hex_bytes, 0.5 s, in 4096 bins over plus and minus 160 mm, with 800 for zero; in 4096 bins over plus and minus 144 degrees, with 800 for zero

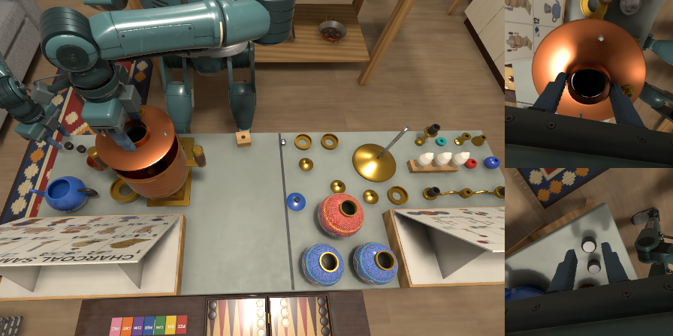R -575 718 439, 1 100 0, 23 0 97, 36. L -231 455 301, 1 100 -1, -3 1 100, 62. Base. Camera 770, 2 90 44, 100 -2 0

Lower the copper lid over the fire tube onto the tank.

800800800800800800AC58057FF84D80080080087D800800800
